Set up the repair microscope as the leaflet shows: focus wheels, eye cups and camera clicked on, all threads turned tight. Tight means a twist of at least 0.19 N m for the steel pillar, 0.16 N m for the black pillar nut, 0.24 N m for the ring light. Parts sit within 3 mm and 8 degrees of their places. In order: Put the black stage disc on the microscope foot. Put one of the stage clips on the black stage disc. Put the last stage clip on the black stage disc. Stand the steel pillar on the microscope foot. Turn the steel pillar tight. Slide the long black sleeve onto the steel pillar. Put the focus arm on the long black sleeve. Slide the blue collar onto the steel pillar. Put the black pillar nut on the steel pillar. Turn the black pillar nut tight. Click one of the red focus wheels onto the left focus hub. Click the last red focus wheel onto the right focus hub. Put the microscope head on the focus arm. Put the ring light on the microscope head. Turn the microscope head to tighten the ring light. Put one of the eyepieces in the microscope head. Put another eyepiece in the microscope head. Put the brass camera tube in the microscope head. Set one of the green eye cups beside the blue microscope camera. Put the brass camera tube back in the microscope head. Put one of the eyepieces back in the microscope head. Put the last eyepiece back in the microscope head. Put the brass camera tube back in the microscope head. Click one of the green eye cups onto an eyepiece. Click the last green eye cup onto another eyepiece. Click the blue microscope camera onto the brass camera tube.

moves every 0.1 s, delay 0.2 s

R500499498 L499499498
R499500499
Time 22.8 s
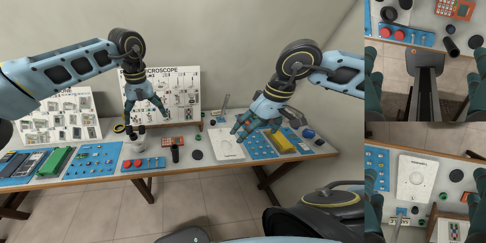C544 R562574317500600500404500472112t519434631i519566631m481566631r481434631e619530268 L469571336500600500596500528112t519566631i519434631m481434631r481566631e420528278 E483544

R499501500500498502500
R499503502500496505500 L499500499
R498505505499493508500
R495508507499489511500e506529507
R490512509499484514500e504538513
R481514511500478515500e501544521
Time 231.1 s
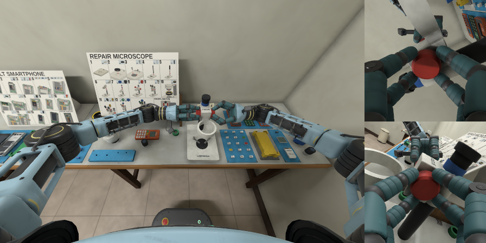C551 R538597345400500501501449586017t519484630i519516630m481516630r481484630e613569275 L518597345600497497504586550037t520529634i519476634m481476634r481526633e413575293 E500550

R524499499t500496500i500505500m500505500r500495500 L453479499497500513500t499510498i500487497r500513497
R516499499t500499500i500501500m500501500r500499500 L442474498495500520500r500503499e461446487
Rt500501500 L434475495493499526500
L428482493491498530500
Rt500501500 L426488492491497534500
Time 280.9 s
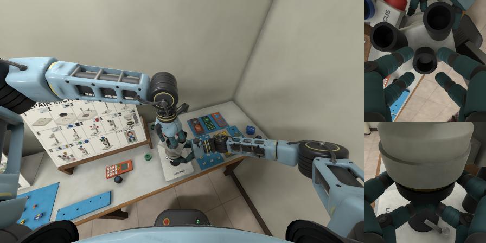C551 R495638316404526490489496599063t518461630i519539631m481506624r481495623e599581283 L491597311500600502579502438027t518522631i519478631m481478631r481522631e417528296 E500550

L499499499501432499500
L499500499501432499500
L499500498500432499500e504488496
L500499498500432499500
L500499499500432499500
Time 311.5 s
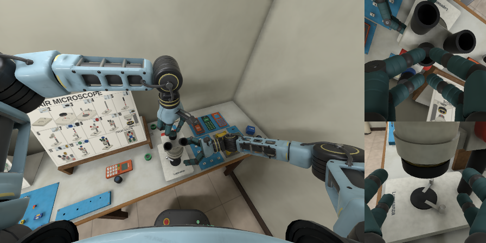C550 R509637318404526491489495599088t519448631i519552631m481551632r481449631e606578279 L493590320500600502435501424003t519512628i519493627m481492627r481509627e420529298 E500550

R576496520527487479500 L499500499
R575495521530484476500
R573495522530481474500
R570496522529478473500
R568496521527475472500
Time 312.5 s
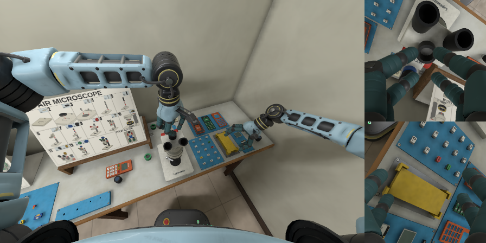C551 R574636334447585494426458553088t519448631i519552631m481551632r481449631e619557270 L493589320500600502435501424017t519517631i519484631m481484631r481516631e420528297 E500550

R572502523511470473500
R570509522508473476500
R558517518505479481500
R539523512503485486500
R520521506502491491500
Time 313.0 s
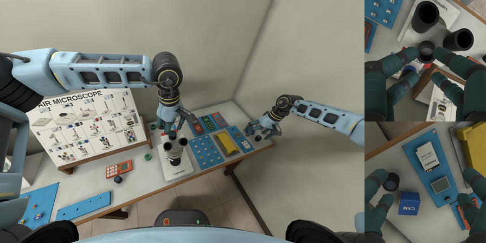C551 R606637344486599499401486506088t519448631i519552631m481552632r481449631e617554274 L493589320500600502435501424017t519517631i519484631m481484631r481516631e420528297 E500550

R507513502
hold
hold
hold
hold
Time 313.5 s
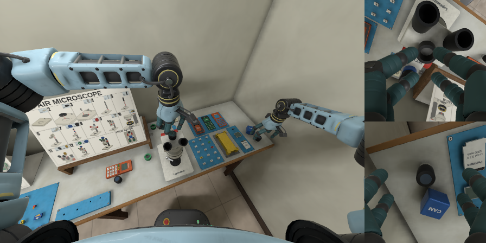C551 R617645347499600500400499492088t519448631i519552631m481552632r481449631e613557278 L493589320500600502435501424017t519517631i519484631m481484631r481516631e420528297 E500550

hold
R498498500
R497498500
L498500499
hold
hold
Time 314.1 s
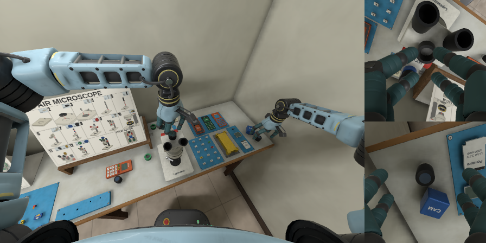C551 R617645348499600500400499492088t519448631i519552631m481552632r481449631e613557278 L493589320500600502435501424017t519517631i519484631m481484631r481516631e420528297 E500550

L499499499
hold
Rt500512500i500488500m500490500r500511500
R499501499
R499503499t500512500i500488500m500490500r500511500
R499504498500500499500t500512500i500488500m500490500r500511500
R499505498t500512500i500488500m500489500r500511500
R499507498t500512500i500488500m500489500r500512500
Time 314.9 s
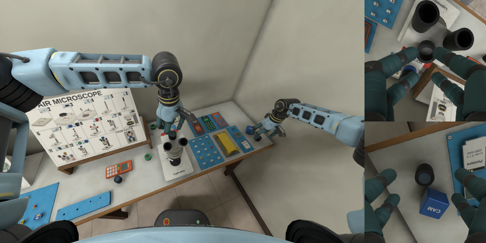C551 R617645348499600500400499492066t519459631i519542631m481543632r481458631e613557278 L493589320500600502435501424017t519517631i519484631m481484631r481516631e420528297 E500550

R499508499t500511500i500488500m500488500r500512500
R500508499t500505500i500495500m500489500r500506500
R500508499t500504500i500495500m500494500r500506500
R499509498i500497499m500497499r500503499
R499507499t500505499i500492498m500493498r500509498
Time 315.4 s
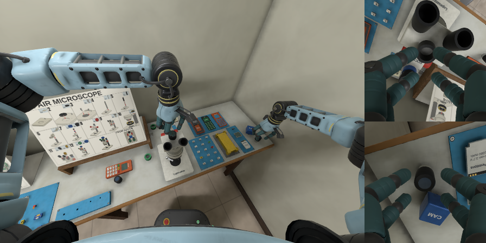C551 R617649348500600500400500492033t519476631i519526631m481527632r481474632e612559279 L493589320500600502435501424017t519517631i519484631m481484631r481516631e420528297 E500550

R499505499t500501500i500498500m500498500r500502500
R499504499t500499500m500499500
R499503498
Rr500499500
hold
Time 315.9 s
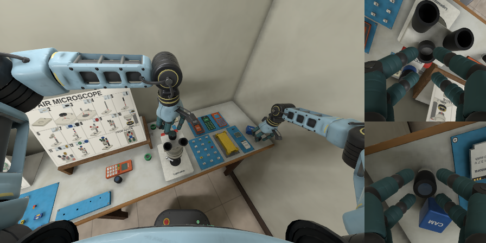C551 R617652348500600500400500492026t519479631i519521631m481522631r481479631e611561280 L493589320500600502435501424017t519517631i519484631m481484631r481516631e420528297 E500550

hold
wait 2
Rt500505500i500495500m500495500r500505500
hold
Rt500505500i500495500m500495500r500505500
Rt500505500i500495500m500495500r500505500
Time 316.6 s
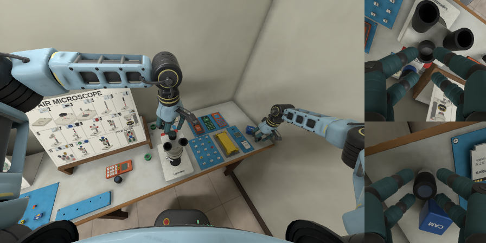C551 R617653348500600500400500492024t519480631i519520631m481520631r481480631e611561280 L493589320500600502435501424017t519517631i519484631m481484631r481516631e420528297 E500550

Rt500505500i500495500m500495500r500505500
Rt500505500i500495500m500495500r500505500
Rt500505500i500495500m500495500r500505500
Rt500505500i500495500m500495500r500505500
Rt500501500i500499500m500499500r500501500
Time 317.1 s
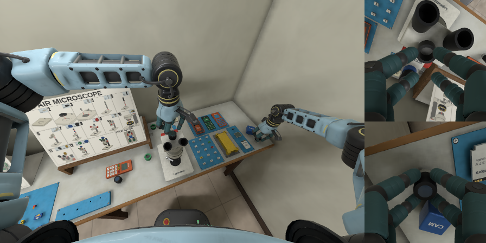C551 R617653348500600500400500492009t519488631i519513631m481513631r481487631e611561280 L493589320500600502435501424017t519517631i519484631m481484631r481516631e420528297 E500550

Rt500503499i500495498m500495498r500505498
Rt500505497i500490495m500490495r500510495
Rt500508496i500487494m500487494r500513494
Rt500508496i500487494m500487494r500513494 L494499499500499500500
Ri500488495m500488495 L484497500500498500500
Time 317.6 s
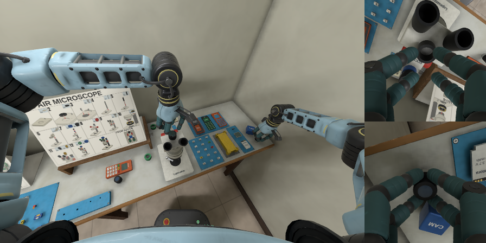C551 R617653348500600500400500492002t519491630i519509630m481509630r481491630e611561280 L493589320500600502435501424017t519517631i519484631m481484631r481516631e420528297 E500550

R499493499r500511495 L469494502500494500500e477498489
R499482499 L452490505500488499500e464498481
R494467498501496500500 L440488506499484499500e457500475
R485452496504488501500 L434488507499481500500
R473447494508478501500 L440489505499483500500
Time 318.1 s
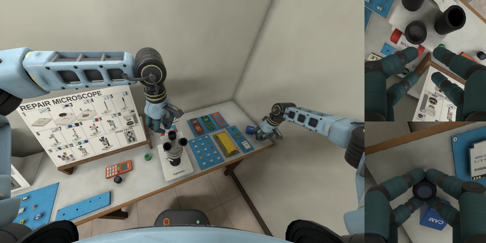C551 R617650348500600500400500491000t520492630i519508630m481508630r481491630e611560279 L481587321500600502442501419017t519517631i519484631m481484631r481516631e411528293 E500550

R461452492511468501500 L453491504499488500500
R453462491514461500500 L470494502499493500500
R450470491515458499500 L484497501
R450475492516457497500
R450478492517458496500e508495484 L498499500500500501500e501500501
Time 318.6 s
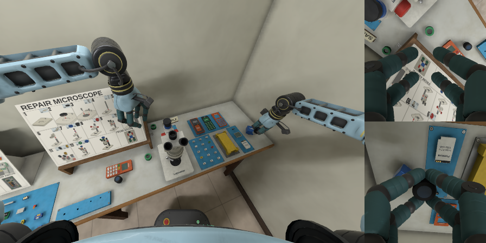C550 R603630346497599515412504452000t520493629i519508630m481508630r481491630e621551268 L461583324501600500459501409017t519517631i519484631m481484631r481516631e396530283 E500550

R450479491517458494500e506495487 Le502498501
R450479490518459492500
R447478490518460490500
R444477490518462489500 L500500498
R446478491516468490500
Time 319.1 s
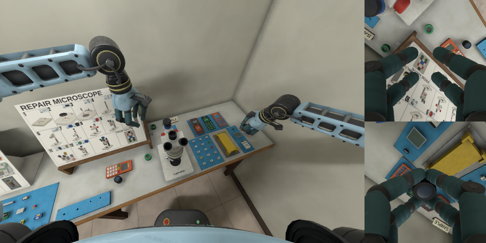C550 R581620343490593536459529414000t520493629i519507630m481508630r481491630e624549260 L460583325500600500459500409017t519517631i519484631m481484631r481516631e395530282 E500550

R454481492512476492500
R469487494508485495500
R484493497
R494497498
hold
